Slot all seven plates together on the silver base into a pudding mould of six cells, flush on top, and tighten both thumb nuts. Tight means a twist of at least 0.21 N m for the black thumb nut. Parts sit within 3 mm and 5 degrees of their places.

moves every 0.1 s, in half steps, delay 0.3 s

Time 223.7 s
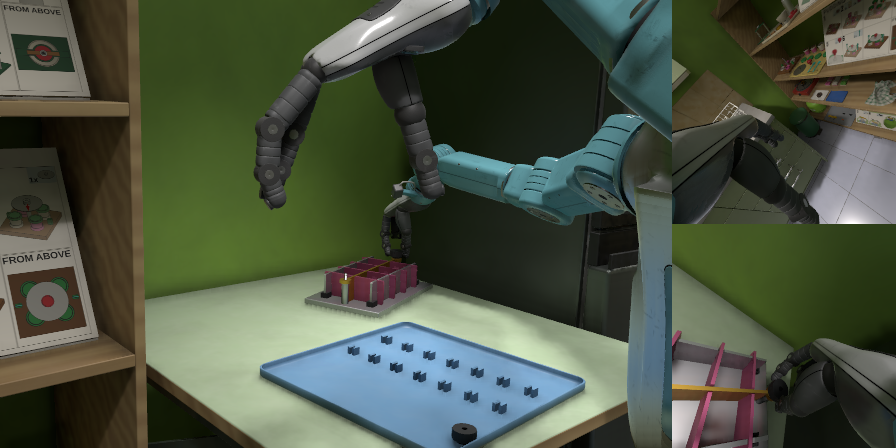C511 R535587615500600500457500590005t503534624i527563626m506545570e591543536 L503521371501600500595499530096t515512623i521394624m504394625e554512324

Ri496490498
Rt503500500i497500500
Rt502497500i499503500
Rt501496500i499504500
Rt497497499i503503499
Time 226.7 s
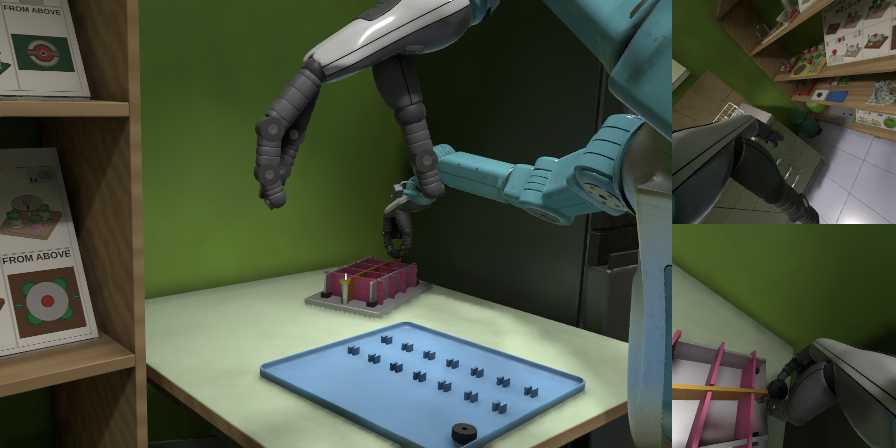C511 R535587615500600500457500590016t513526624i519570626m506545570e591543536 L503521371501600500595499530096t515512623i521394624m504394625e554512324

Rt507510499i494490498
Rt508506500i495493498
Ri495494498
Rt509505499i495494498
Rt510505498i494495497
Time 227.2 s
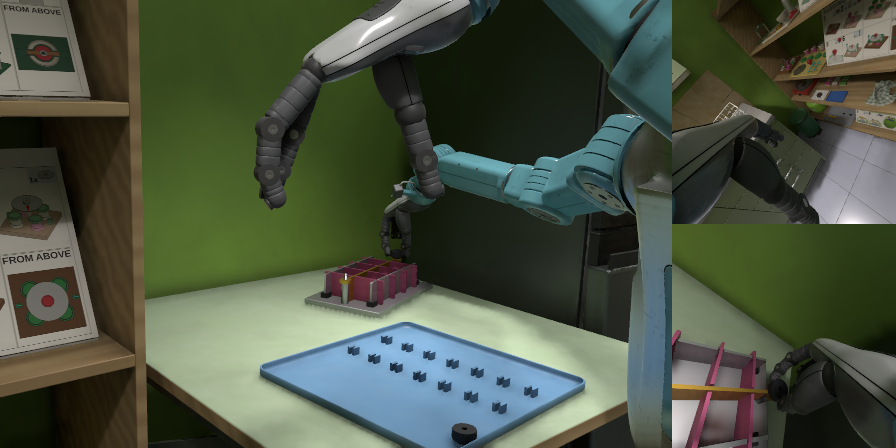C511 R535587615500600500457500590001t502536624i530561626m506545570e591543536 L503521371501600500595499530096t515512623i521394624m504394625e554512324

Rt512505498i493494498
Rt512506498i492494498
Rt512507498i493493498
Rt511509497i494491497
hold
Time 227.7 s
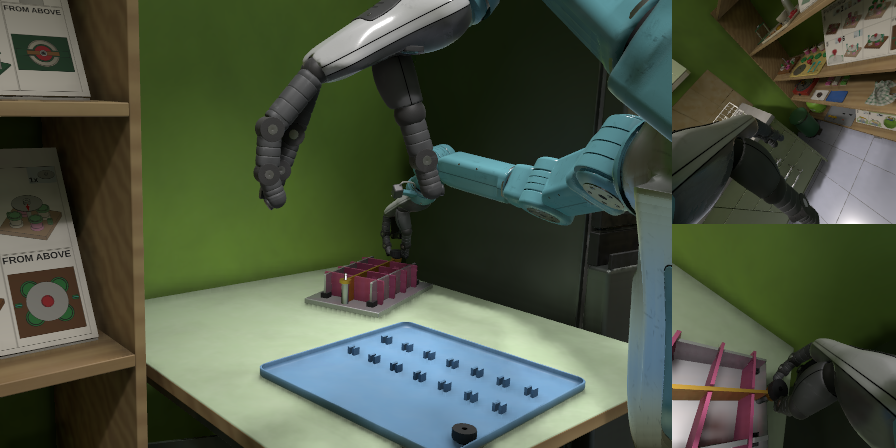C511 R535587615500600500457500590007t505533624i525564626m506545570e591543536 L503521371501600500595499530096t515512623i521394624m504394625e554512324

Rt504500499i497500499
Rt502497500i499503500
R500500500t501496500i499504500
Rt496497500i504502500
Rt489500500i511499500
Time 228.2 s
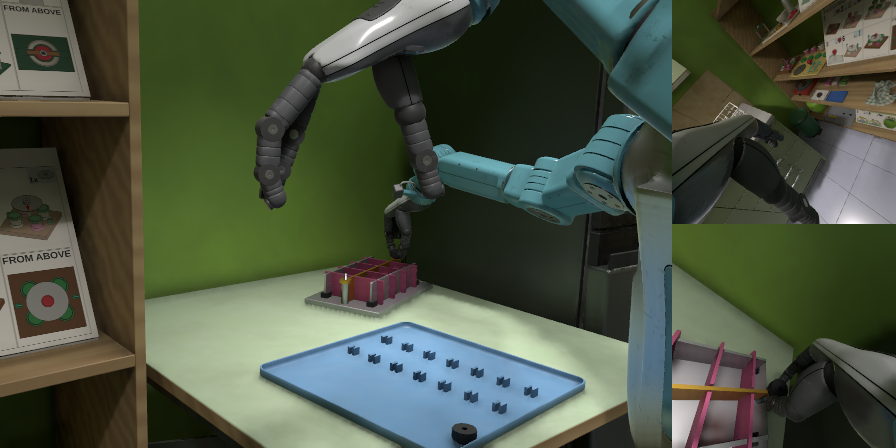C511 R535587615500600500457500590012t516529624i515568626m506545570e591543536 L503521371501600500595499530096t515512623i521394624m504394625e554512324

Rt484505500i515495500
Rt485508500i513493500
Rt493509499i506492499
Rt502510499i499491499
Rt508510499i495490498
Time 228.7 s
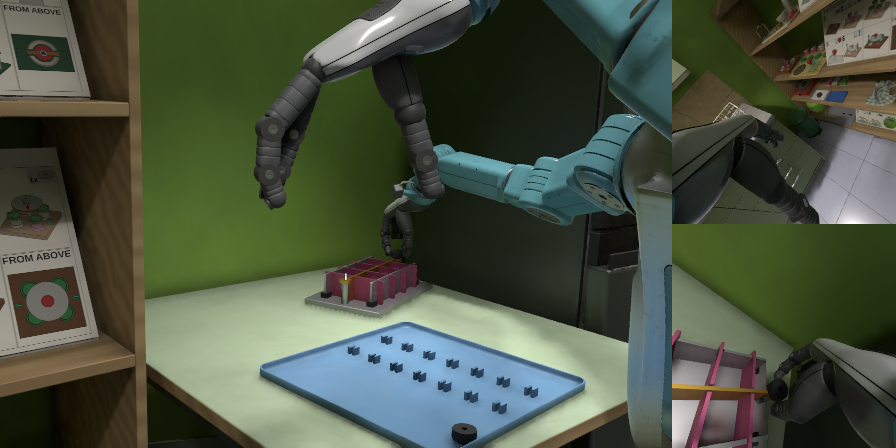C511 R535587615500600500457500590015t507527625i525569626m506545570e591543536 L503521371501600500595499530096t515512623i521394624m504394625e554512324

Rt509506500i495492498
Ri495493498
Rt509505499i495494498
Rt510505498i494494497
Rt511505498i493494497
Rt511506498i492494497
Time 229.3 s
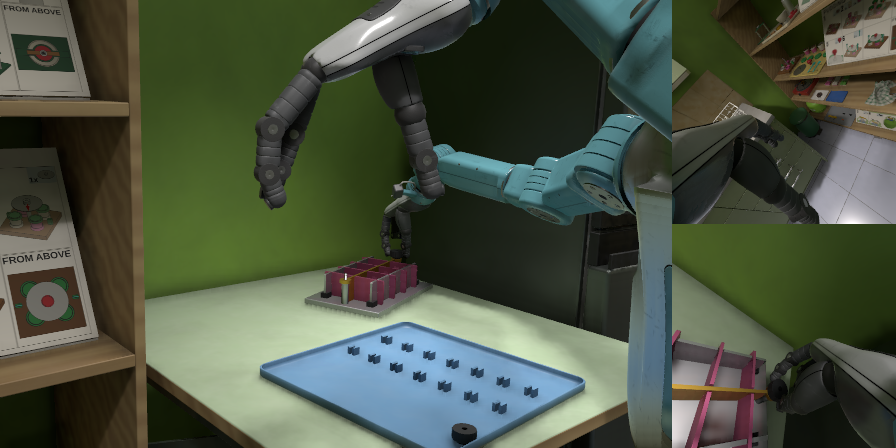C511 R535587615500600500457500590002t502535624i529561626m506545570e591543536 L503521371501600500595499530096t515512623i521394624m504394625e554512324

Rt512507498i493493498
Rt511509498i494492498
Rt510510497
Rt506501499i497499499
Rt503498499i498501499
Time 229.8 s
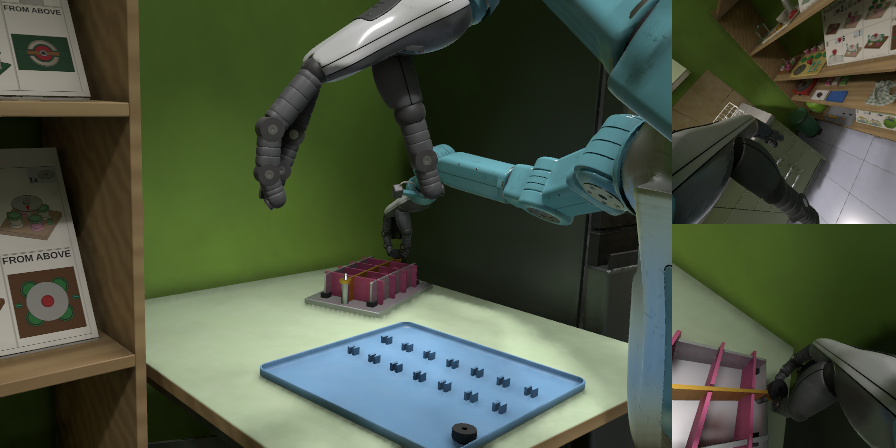C511 R535587615500600500457500590010t509530624i520566626m506545570e591543536 L503521371501600500595499530096t515512623i521394624m504394625e554512324

Rt502496500i498503500
Rt499497500i501503500
Rt492499500i508501500
Rt485504500i514497500
Rt484507500i515493500
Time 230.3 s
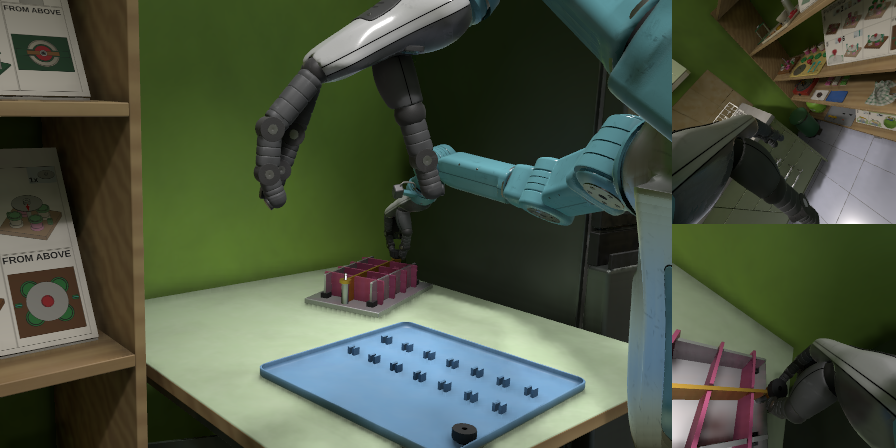C511 R535587615500600500457500590015t516527624i515569626m506545570e591543536 L503521371501600500595499530096t515512623i521394624m504394625e554512324

Rt490508500i509492500
Rt499509499i502491499
Rt506510499i496490498
Rt508510499i494490498
Rt508506500i495493498
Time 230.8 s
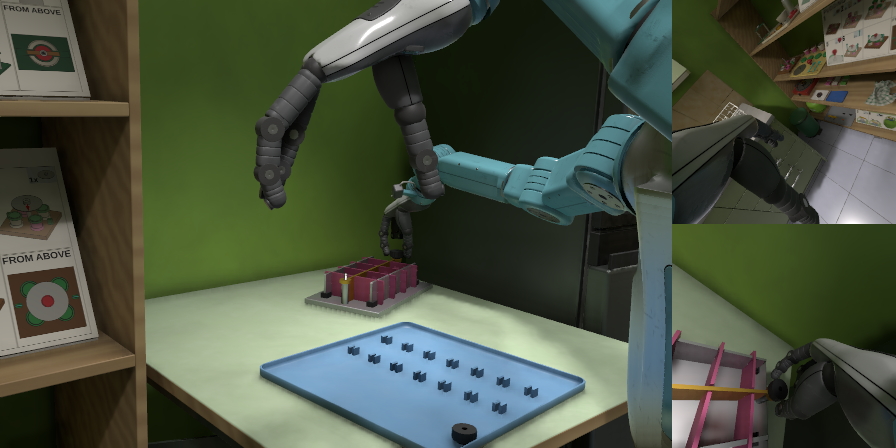C511 R535587615500600500457500590008t500531624i531565626m506545570e591543536 L503521371501600500595499530096t515512623i521394624m504394625e554512324

Rt509505500i495494498
Rt509505499i494494498
Rt510505498i493494497
Rt511506497i493494497
Rt511507497i493493497
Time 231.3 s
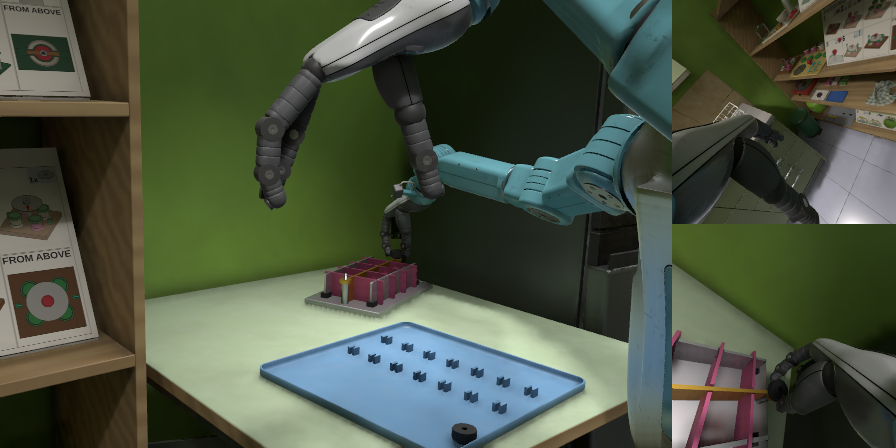C511 R535587615500600500457500590003t502535624i529561626m506545570e591543536 L503521371501600500595499530096t515512623i521394624m504394625e554512324

Rt511508497i494492497
Rt509509498i495491498
hold
Rt503499500i498501500
Rt502496500i499504500
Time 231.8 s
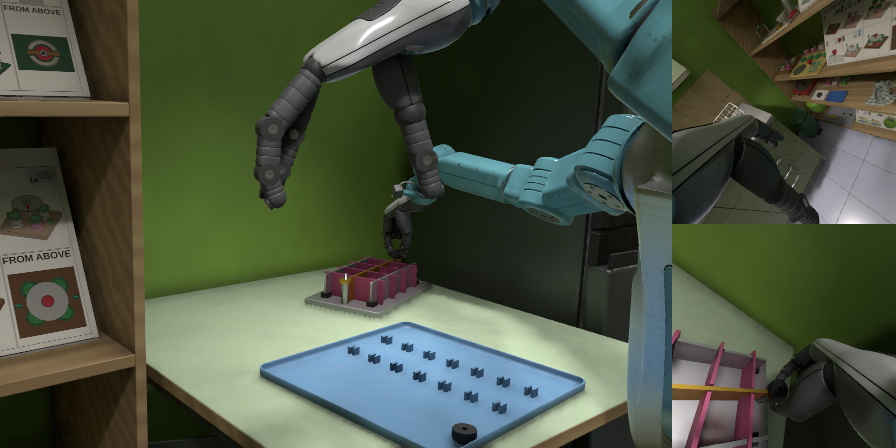C511 R535587615500600500457500590010t512530624i519566626m506545570e591543536 L503521371501600500595499530096t515512623i521394624m504394625e554512324

Rt501495499
Rt495497500i505502500
Rt487501500i511499500
Rt483506500i515494500
Rt487509499i512492499
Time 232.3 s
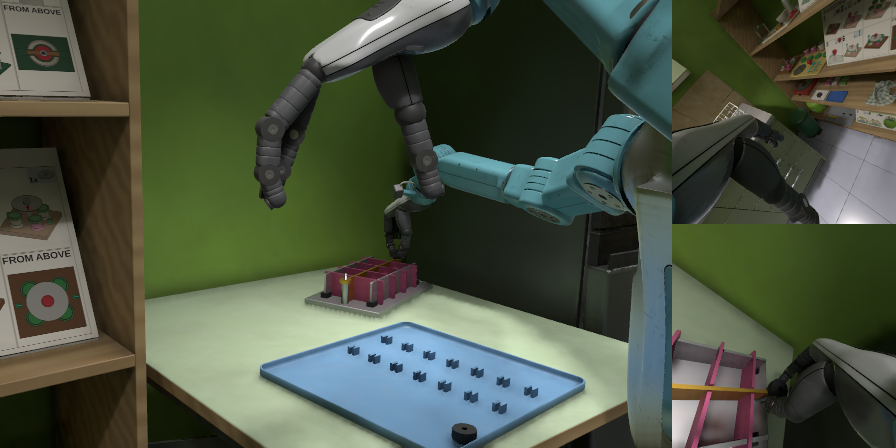C511 R535587615500600500457500590015t517527624i515570626m506545570e591543536 L503521371501600500595499530096t515512623i521394624m504394625e555512324

Rt495509499i505492499
Rt503510499i498491498
Rt507510499i494490498
Rt508506500i495493498
Rt508505500
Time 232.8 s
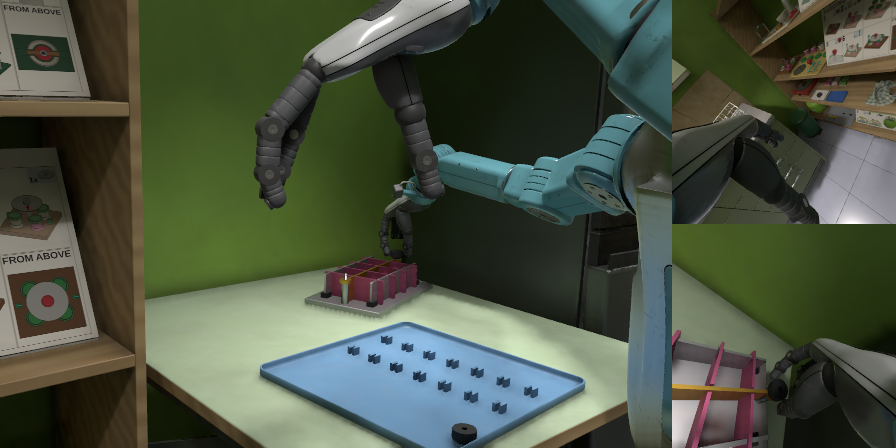C511 R535587615500600500457500590005t499533624i531563625m506545570e591543536 L503521371501600500595499530096t515512623i521394624m504394625e554512324

Rt509504499i496495498
Rt509504499i494495498
Rt510504499i493495498
Rt511505498i493494497
Rt511507498i493493498
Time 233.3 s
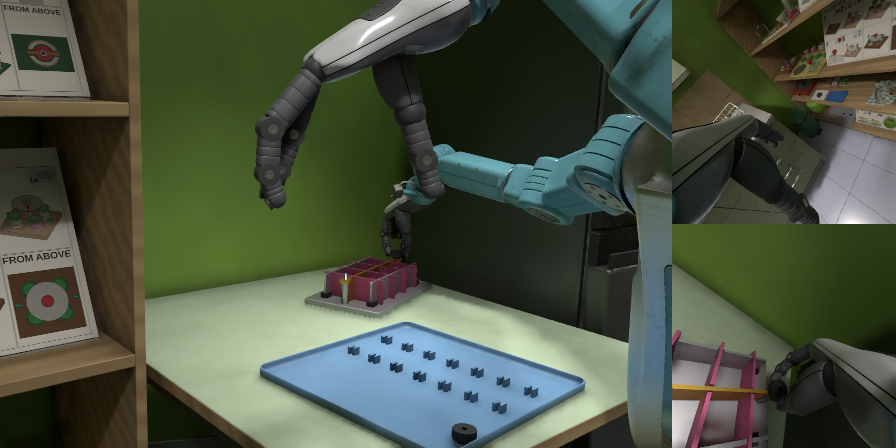C511 R535587615500600500457500590002t502536624i528561625m506545570e591543536 L503521371501600500595499530096t515512623i521394624m504394625e554512324

Rt510508497
Rt509509498i496491498
Rt505499500i497500500
Rt503497500i498503500
Rt501496499i499504499
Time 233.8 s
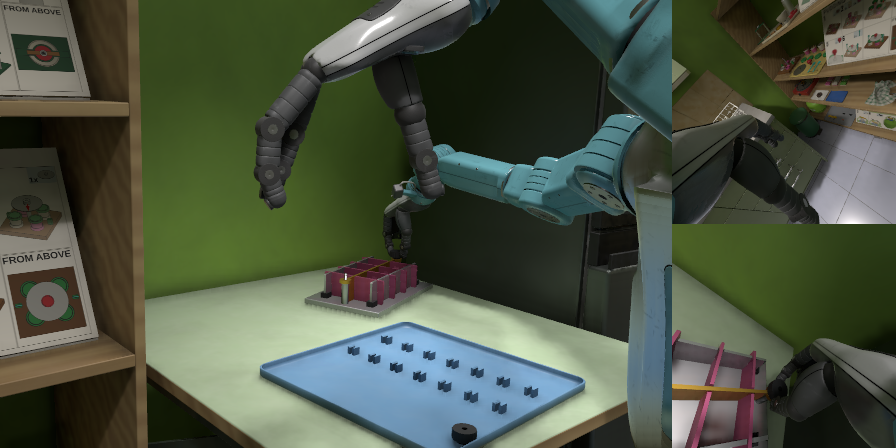C511 R535587615500600500457500590009t511531624i519566626m506545570e591543536 L503521371501600500595499530096t515512623i521394624m504394625e554512324

R500502500t497497499i503503499
Rt490500500i509500500
Rt485504500i514496500
Rt486507500i514493500
Rt493508500i508492500
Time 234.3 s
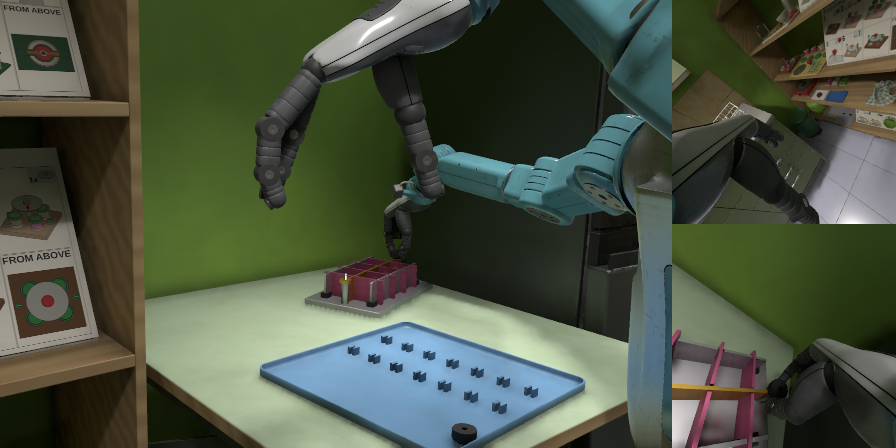C511 R535587615500600500457500590015t516527624i515569626m506545570e591543536 L503521371501600500595499530096t515512623i521394624m504394625e554512324

Rt501509500i500491499
Rt507510499i495490498
Rt508510499i494491498
Rt507506499i495493498
Rt507505500
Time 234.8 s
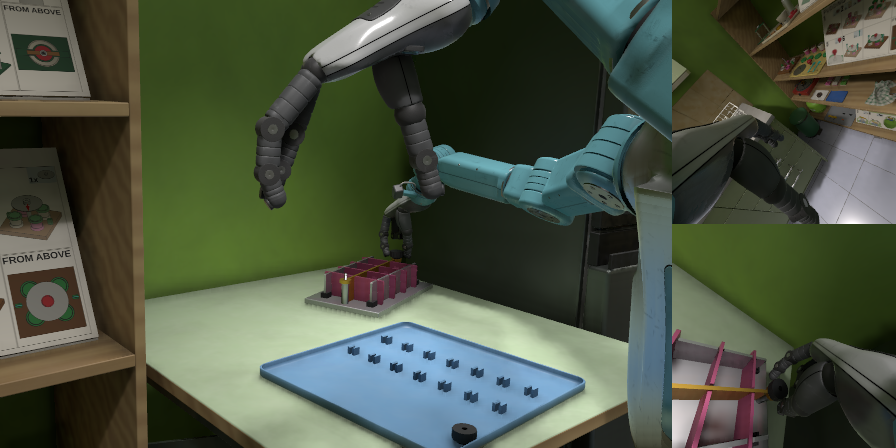C511 R535587615500600500457500590004t500534624i532561626m506545570e591543536 L503521371501600500595499530096t515512623i521394624m504394625e554512324

Ri496494498
Rt508505499i496494498
Ri496494498
Ri496494498
Rt507506499
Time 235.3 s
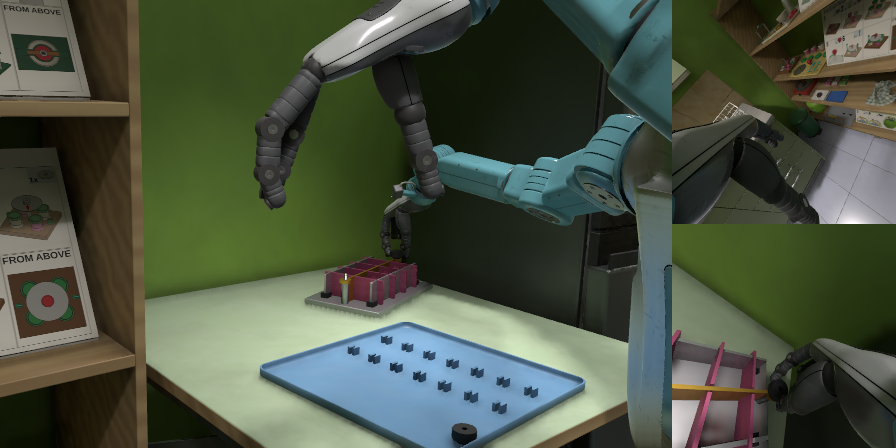C511 R535587615500600500457500590003t502535624i528561626m506545570e591543536 L503521371501600500595499530096t515512623i521394624m504394625e554512324

Rt507506499
hold
Rt503505499i498495498
Rt499500500i501500499
Rt497497500i502504500
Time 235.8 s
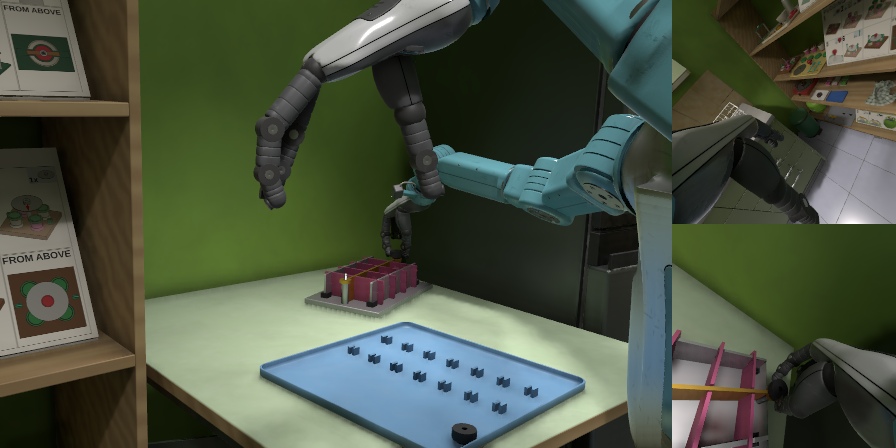C511 R535587615500600500457500590005t504533624i526563626m506545570e591543536 L503521371501600500595499530096t515512623i521394624m504394625e554512324

Rt500496500i501504500
Rt504495500i496505500
Rt509495500i491504500
Rt511496500i489503500
Rt499500500i501500500
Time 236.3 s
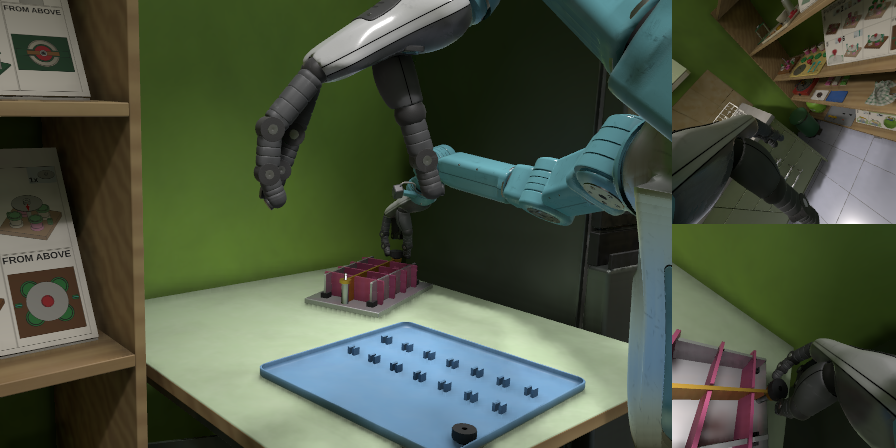C511 R535587615500600500457500590010t503530624i528567626m506545570e591543536 L503521371501600500595499530096t515512623i521394624m504394625e554512324

Rt501499500i498500500m500499503
Rt504498500i497499499m500499505
Rt506497500i495500500
Rt504496500i497502500m500500502
R498498501t501497500
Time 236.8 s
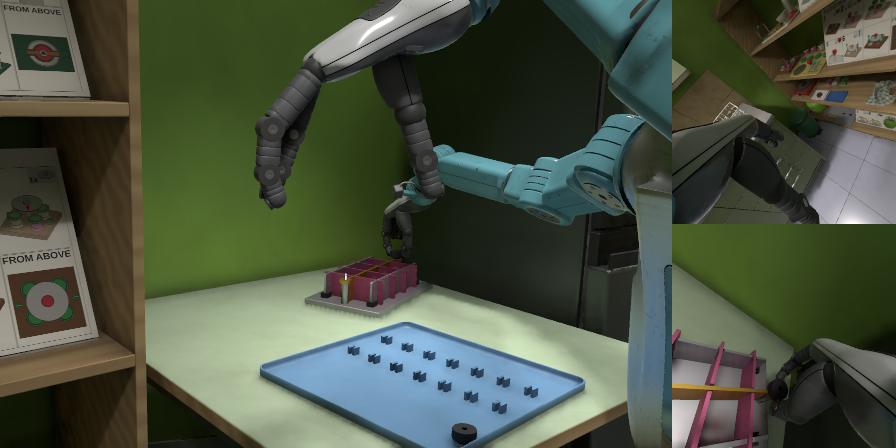C511 R535587615500600500457500590015t509527624i521570626m506544570e591543536 L503521371501600500595499530096t515512623i521394624m504394625e554512324

R496498502
hold
hold
hold
Rt500505500i500494500
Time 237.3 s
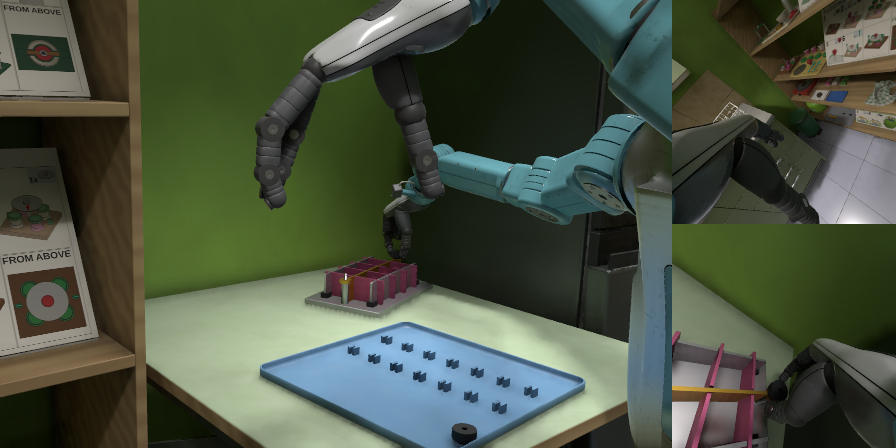C511 R535587615500600500457500590020t515522624i516572626m506543574e590543536 L503521371501600500595499530096t515512623i521394624m504394625e554512324

hold
Rt500505500i500494500
Rt500504500i500493500
Rt500504499i500493498
Rt501515495i502483494m500500497
Rt502526491i504473489
Rt502529490i505471488m500500497
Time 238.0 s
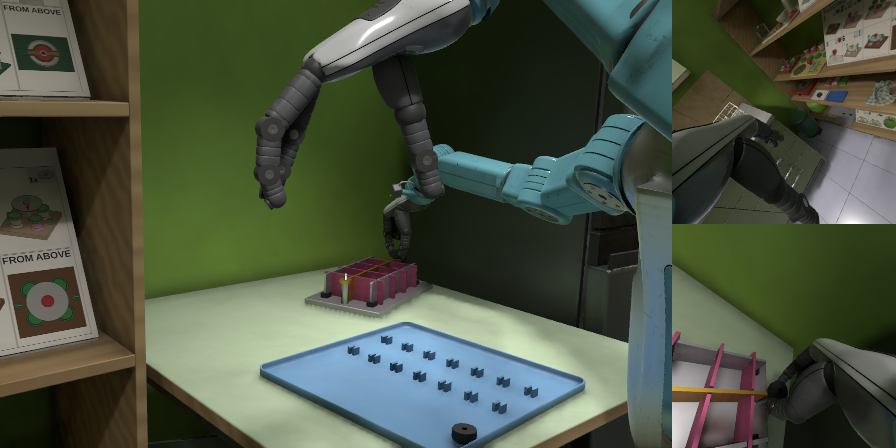C511 R535587615500600500457500590013t515527625i515566626m506543574e590543536 L503521371501600500595499530096t515512623i521394624m504394625e554512324

R500498500500506500500t502528490m500500497
R501498502500520500500m500500497
R501498502500530500500t502528489m500500497
R502498499500534500500t502522493i502478492m500500497
R500498500500534500500t502517495i501483494m500500497
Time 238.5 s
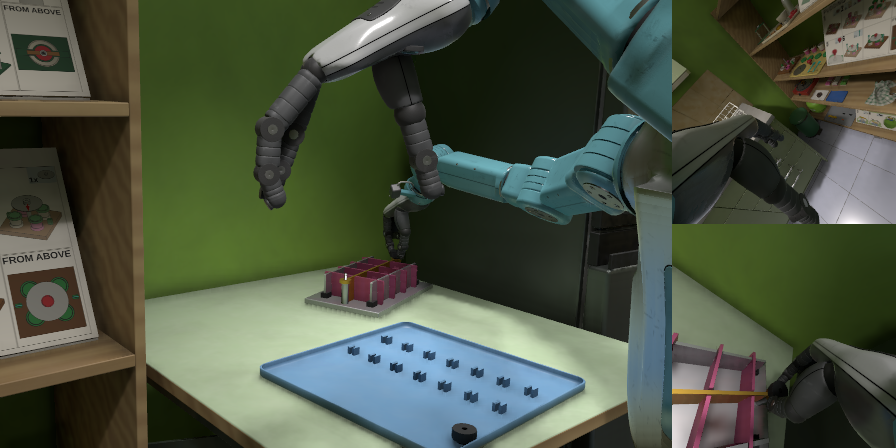C511 R534587615500600500461500592010t516529624i516564625m506544570e590543536 L503521371501600500595499530096t515512623i521394624m504394625e555512324

R500500500500534500500t503515496i501484495m500500497
R502498499500532500500t503513496i501487496m500500497e487488501
R502498499500532500500m500500497
R502498499502534499500m500501498
R502498499502534499500t503516496i503484495
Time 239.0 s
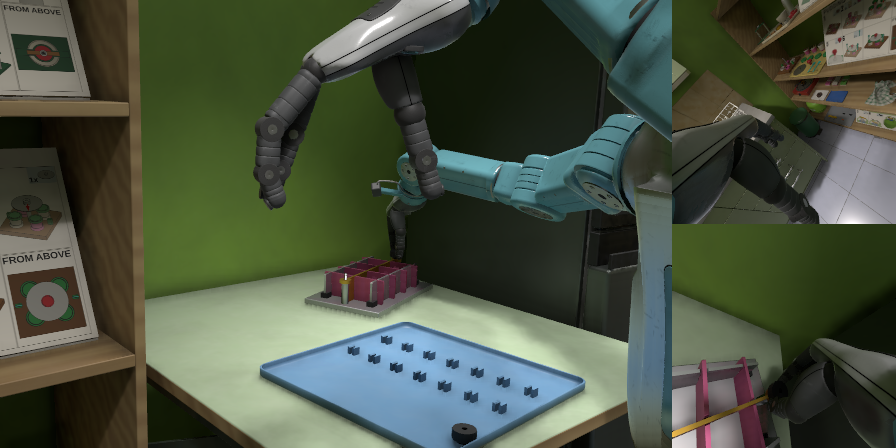C511 R534587615500600500488500599011t514528624i516564625m506544566e587542537 L503521371501600500595499530096t515512623i521394624m504394625e554512324

R502500499500532500500t502513497i502487496m500501499
R500500500498532501500
R500500500499534498500
R502500499499534498500t503515496i502485496
R502498499500526500500t503513496i502487496
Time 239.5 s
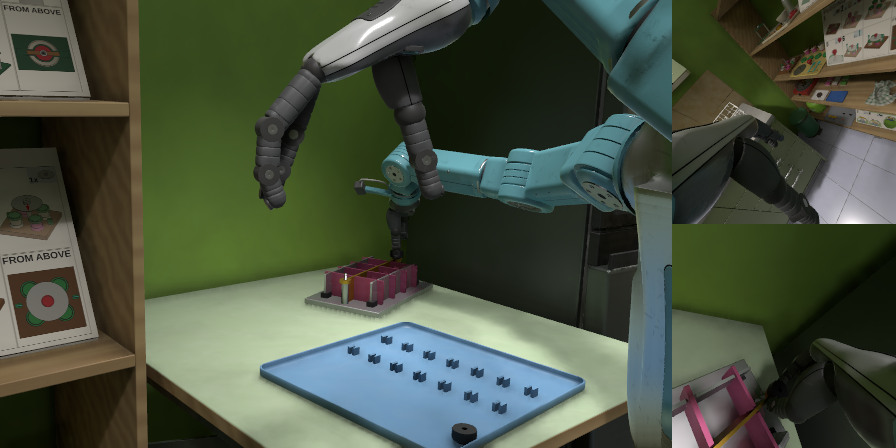C511 R535587615499600500518500598011t515528624i516564625m506545563e581539537 L503521371501600500595499530096t515512623i521394624m504394625e554512324

Rt503515496i502486496
hold
hold
Rt501507498i501493498
Rt500499500i500499500
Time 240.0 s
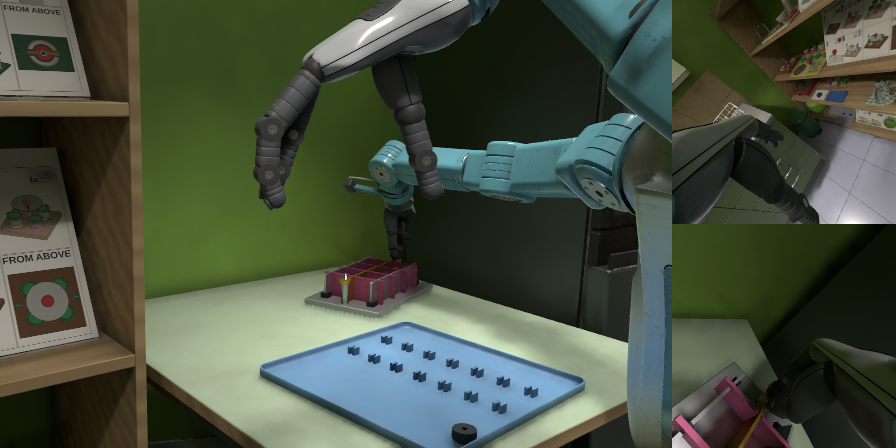C511 R535587615500600500541500591012t515528624i516564625m506545562e573535536 L503521371501600500595499530096t515512623i521394624m504394625e554512324

Ri500501500
Rt500499500i500502500
Rt500498500i500502500
Rt500498500i500503500
Rt500495500i500505500m500499504
Rt501497500m500498507
Rm500499508
Rm500500506
R500500500500494500500m500500505
R499500498500482500500
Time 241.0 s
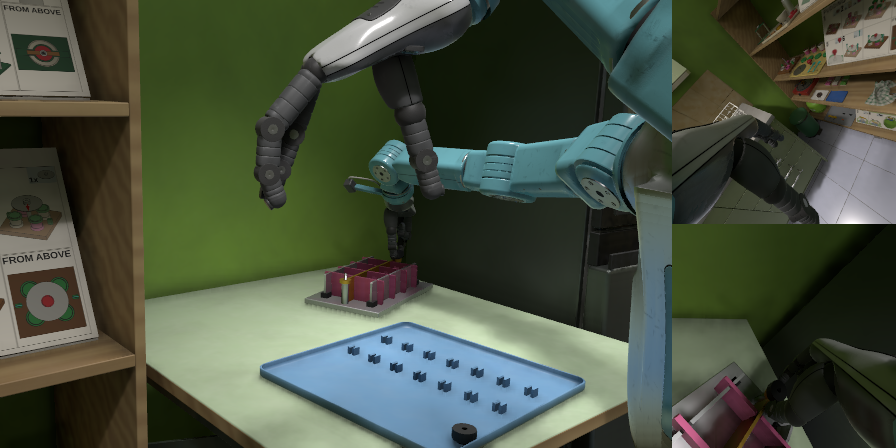C511 R535587615500600500541500591019t515523624i516570626m506544565e573535536 L503521371501600500595499530096t515512623i521394624m504394625e555512324

R499500498500468500500
R500500500499454498500
R501500502500444500500e554518503
R500500500500440500500
R500500500500440500500
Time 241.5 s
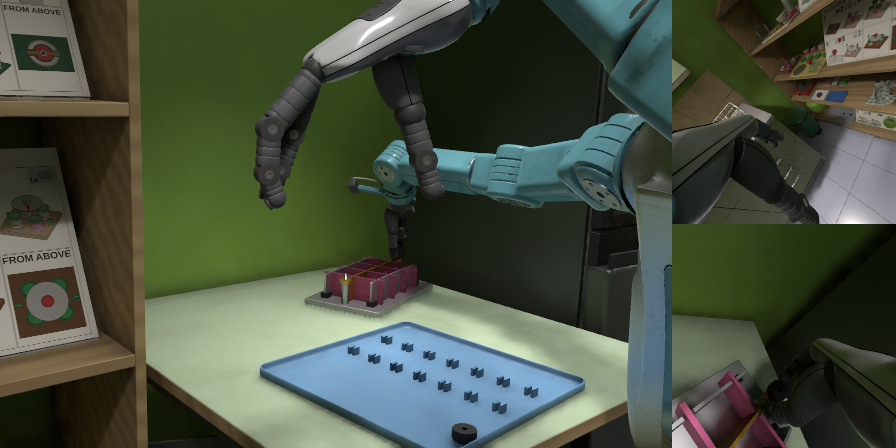C511 R535587615500600500529500596020t515522624i516572626m506543574e577538537 L503521371501600500595499530096t515512623i521394624m504394625e555512324

R500500500500442500500
R500500500500450500500
R500500500500462500500
R500500500500476500500
R500502500498490501500
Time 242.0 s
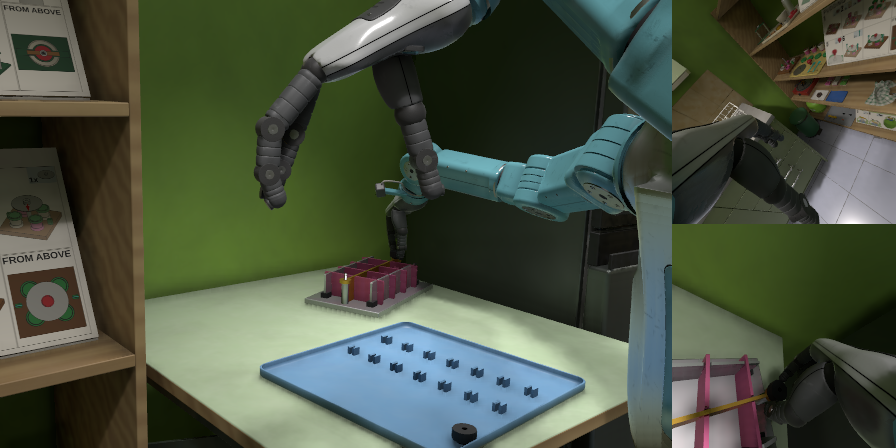C511 R535587615501600500476500597020t515522624i516572626m506543574e589542536 L503521371501600500595499530096t515512623i521394624m504394625e555512324

hold
hold
hold
Rt500505500i500494500
hold
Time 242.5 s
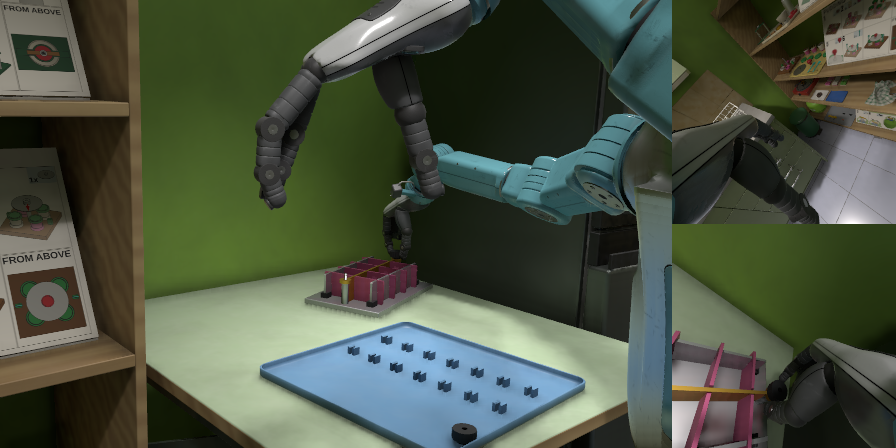C511 R535587615501600500457500590020t515522624i516572626m506543574e590543536 L503521371501600500595499530096t515512623i521394624m504394625e555512324

Ri500494500
Rt500504500i500494499
Ri500499499
Rt500499500i500497499
Rt500510497i501487496m500500499
Rt501521493i503476492m500500497
Rt502528490i505470488
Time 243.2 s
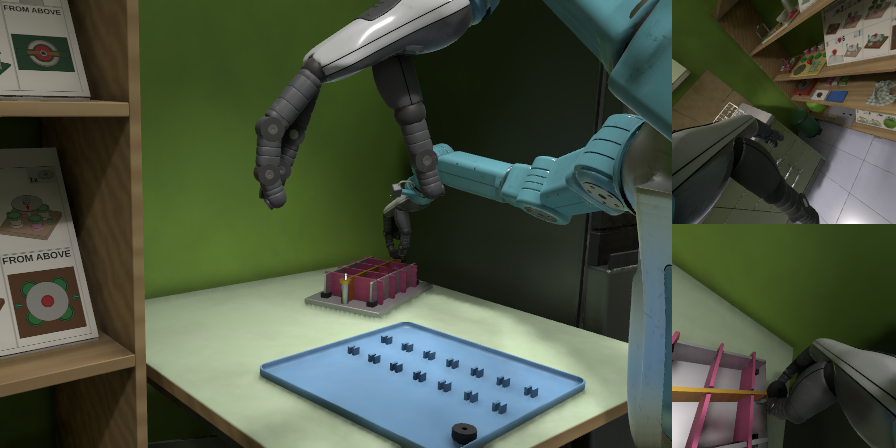C511 R535587615501600500458500591013t516527624i515567625m506543574e590543536 L503521371501600500595499530096t515512623i521394624m504394625e555512324

Rm500500497
R500498500500506500500t502527490m500500497
R502498499500520500500m500500497
R502498499502530499500m500500497
R502498499502532499500t503524491i503475490m500500497e497488503
R502498499500534500500t505525490i503473489m500500497
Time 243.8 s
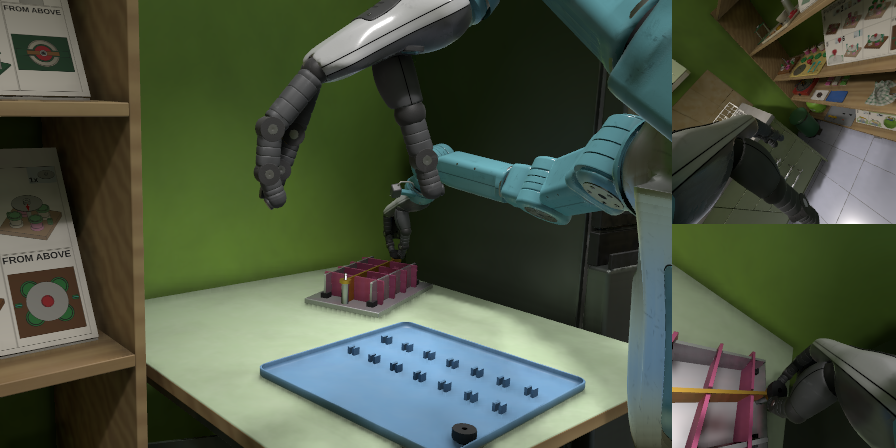C511 R535587615501600500459500591010t515529624i516564625m507543570e590543536 L503521371501600500595499530096t515512623i521394624m504394625e554512324

R502498499500534500500t506527489i503472488m500500497
R502498499500534500500t506526490
R502498499500534500500t506524492i501475490m500501498
R502498499500534500500t507516495i499482493m500501498
R502498499500534500500t507517495
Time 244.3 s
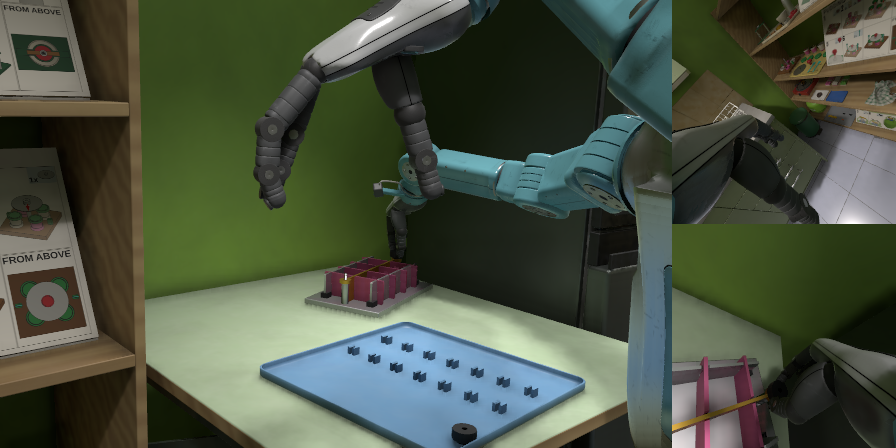C511 R535587615500600500485500599009t513530624i518564625m507543565e588541537 L503521371501600500595499530096t515512623i521394624m504394625e554512324

R502500499499532498500t507520493i502479492m500501499
R502500499499532498500t506523492i503477491
R502498499500534500500t506526490i504474489
R501500497500534500500t506527490i505473489
R502498499500526500500
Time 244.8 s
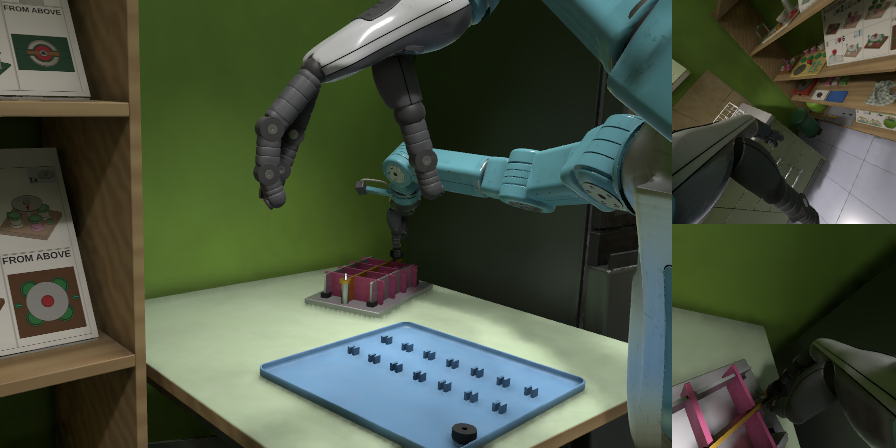C511 R535587615500600500516500599010t515529624i516564625m507544562e581539537 L503521371501600500595499530096t515512623i521394624m504394625e554512324

R500498500500514500500
hold
hold
R501502497499514498500
R500502496499528498500t508528489i505474489
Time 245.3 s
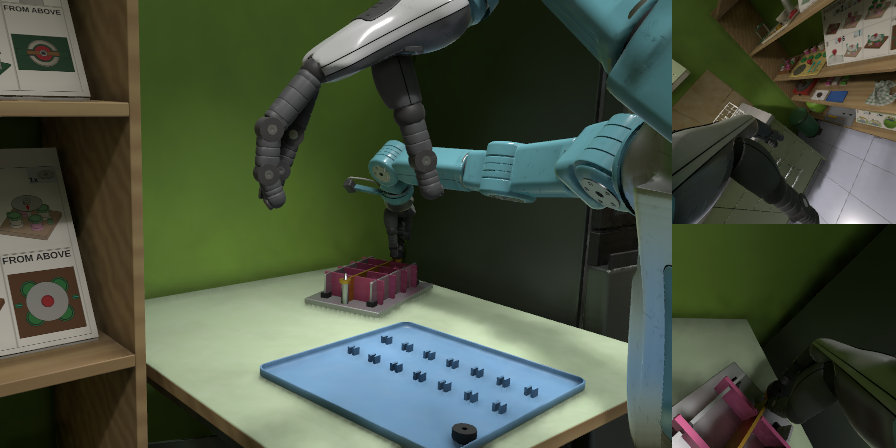C511 R535587615500600500541500591010t514529624i515563625m507545562e572535536 L503521371501600500595499530096t515512623i521394624m504394625e554512324

R500502496500528500500e441466489
R502498499500518500500
R503496501
hold
R502498499500502500500
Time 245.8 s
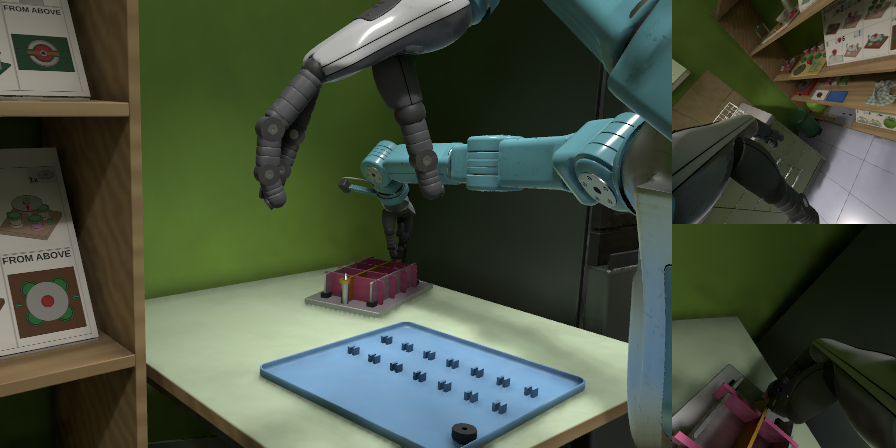C511 R535587615501600500552500585010t514530623i515564625m507545562e564531534 L503521371501600500595499530096t515512623i521394624m504394625e555511324

hold
hold
R501500497500504500500e488496497
R502498499e485492496
hold
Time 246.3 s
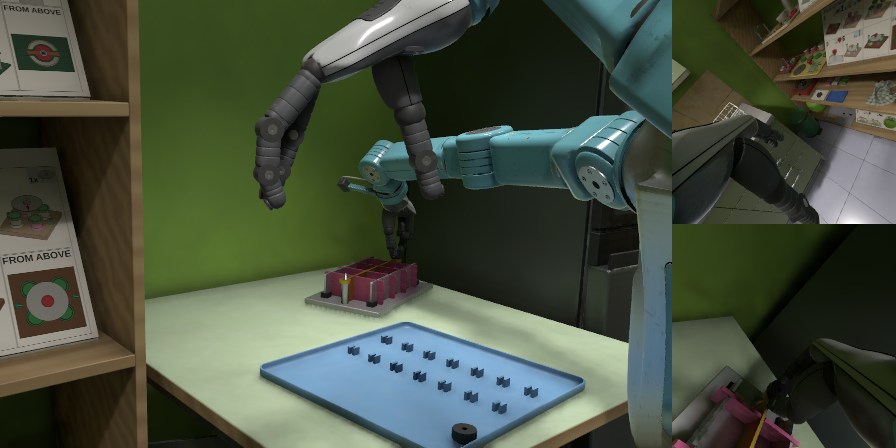C511 R535587615501600500557499582010t514529624i516564625m507545562e562529534 L503521371501600500595499530096t515512623i521394624m504394625e555511324

hold
hold
hold
R502498499500504500500t509527489
hold
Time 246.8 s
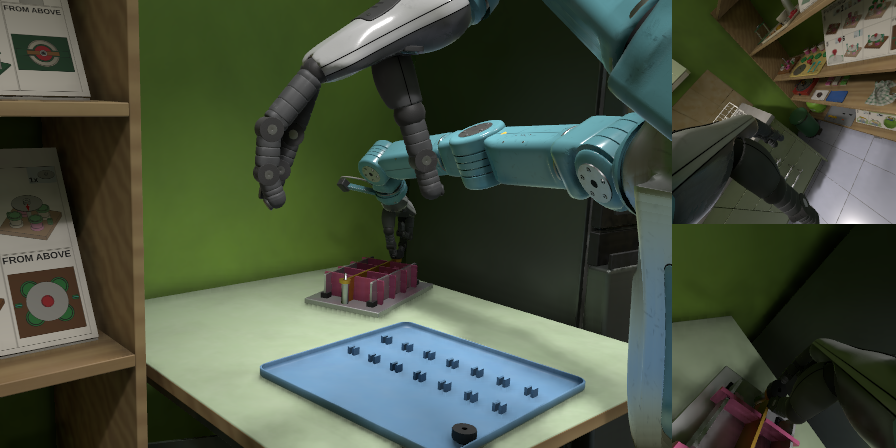C511 R535587615501600500558500582010t514529624i516564625m507545562e560528533 L503521371501600500595499530096t515512623i521394624m504394625e555511324

hold
Rt507521493i502480493
Rt502507498i500493498
Rt500499500i500501500
Rt500499500i501501500
Rt501499500i501502500
Rt500499500i500502500
Rt501495500i500506500m500499502
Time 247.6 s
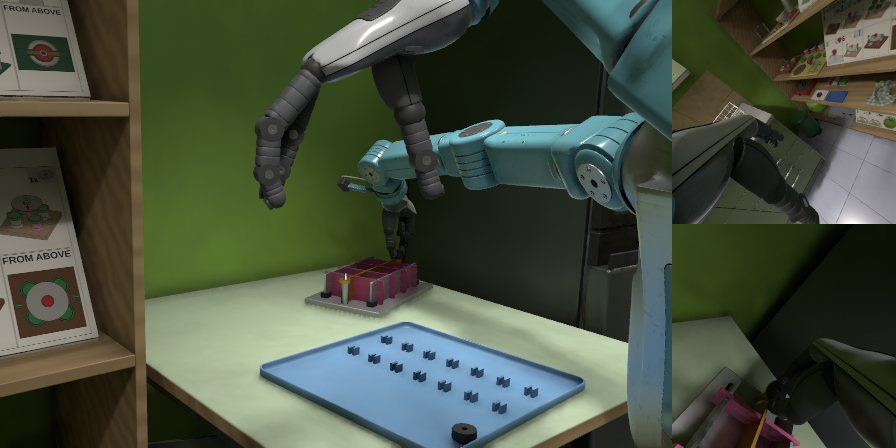C511 R535587615500600500559499581012t514528624i516564625m507545562e560528533 L503521371501600500595499530096t515512623i521394624m504394625e555511324

Rt501494500i499505500m500499506
Rt501496500m500500507
Rm500500506
Rm500500506
hold
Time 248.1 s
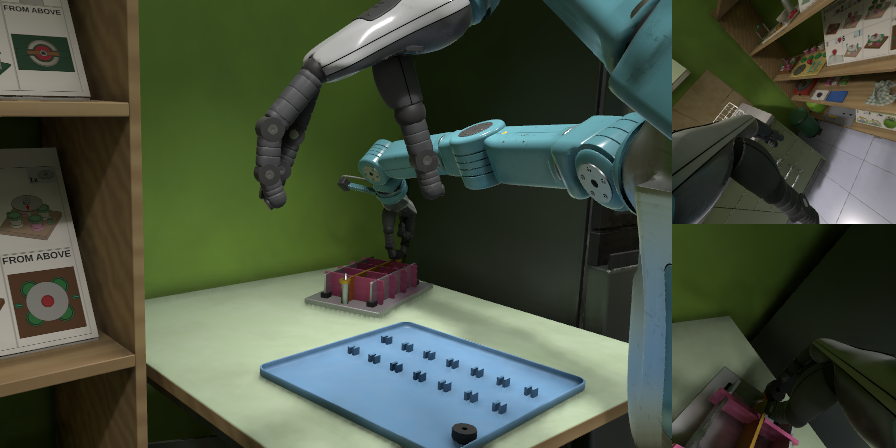C511 R535587615500600500559499581021t514522624i516571625m507544566e560528533 L503521371501600500595499530096t515512623i521394624m504394625e555511324

Rm500499503e504508500
hold
Rm500500501e505518496
hold
R499502498e502518495
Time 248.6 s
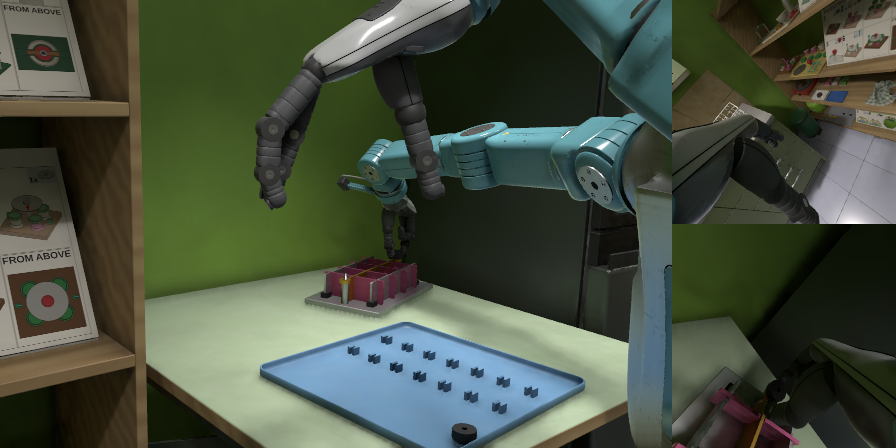C511 R535587615500600500559500581021t515521624i516571625m507544573e560529533 L503521371501600500595499530096t515512623i521394624m504394625e554512324

R499500498e500518496
Re498516496
hold
R498502501500498500500e496514495
R497502499500490500500e514528503
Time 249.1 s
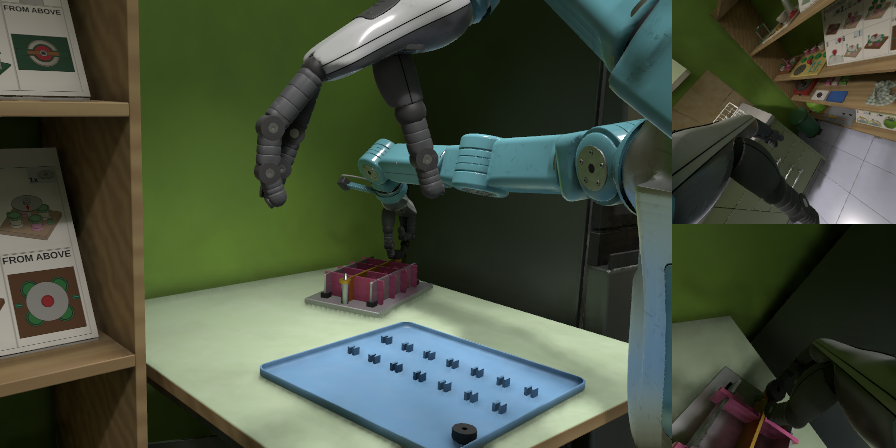C511 R535586615500600500559500581021t515521624i516571625m507544574e561533533 L503521371501600500595499530096t515512623i521394624m504394625e555511324

R499504498500482500500
R503500503500472500500
R501498502498458501500
R501498502500446500500
R501500502500442500500
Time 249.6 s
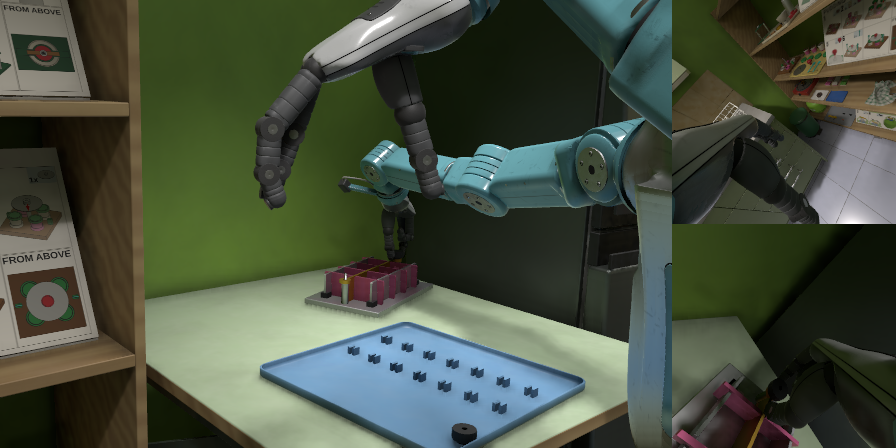C511 R535587615500600500551500586021t515521624i516571625m507544574e564539533 L503521371501600500595499530096t515512623i521394624m504394625e555511324

R500500500500442500500
R500500500500442500500
R500500500501442502500
R498500501499442503500
R498502501498448501500
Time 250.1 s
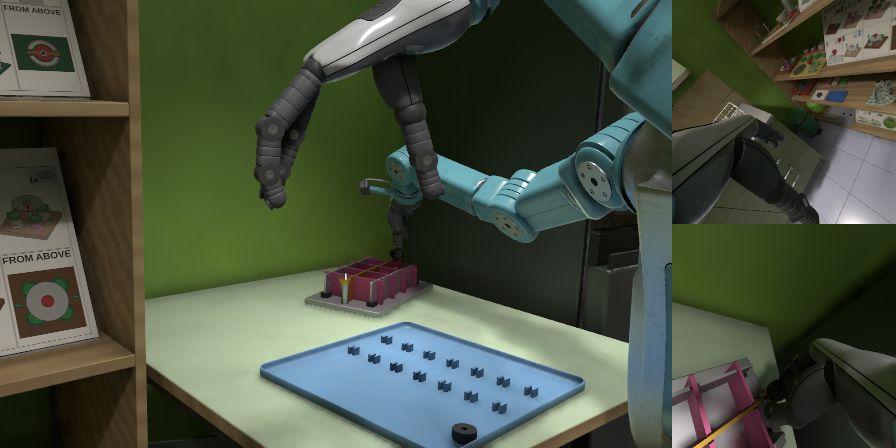C511 R535586615501600500503500600021t515521624i516571625m507544574e578549534 L503521371501600500595499530096t515512623i521394624m504394625e555511324

R500500500500462500500
R500500500500476500500
hold
hold
R500500500500500500500
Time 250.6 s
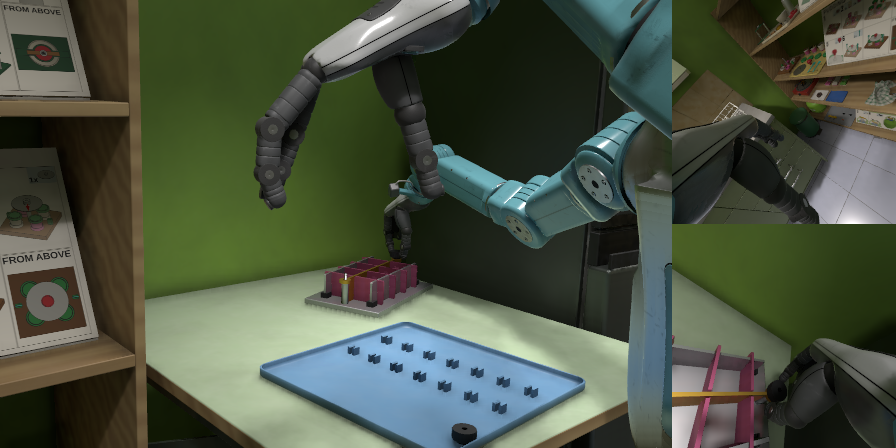C511 R535586615500600500460500592021t515521624i516571625m507544574e584551533 L503521371501600500595499530096t515512623i521394624m504394625e555511324

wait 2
Rt501504500i500496500
hold
Ri499496500
Rt500503501i500496500
Ri500495500
Rt500503500i500499500
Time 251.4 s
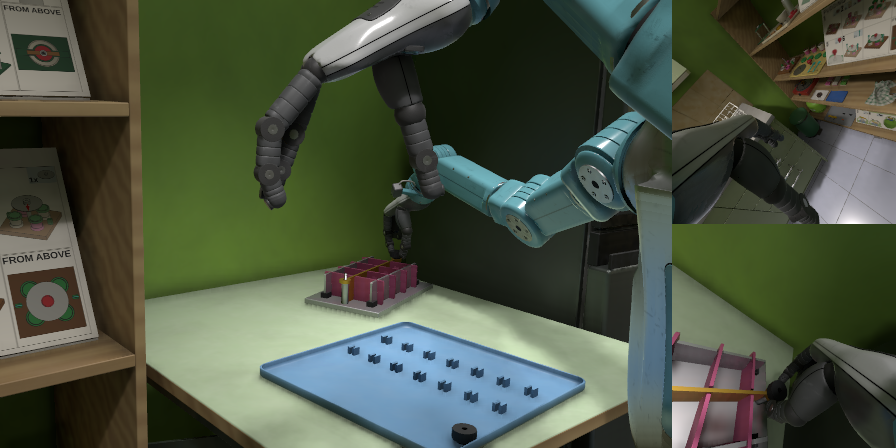C511 R535586615500600500458500591016t515524624i516568625m507544574e584551534 L503521371501600500595499530096t515512623i521394624m504394625e555511324

Rt500505500
Rt500506500
Rt500505499i501493499
Rt501515495i503482494m500500498
Rt502525490i504472489m500500497
Rt503528489i505470488m500500497
R499500498500506500500t502528489m500500497
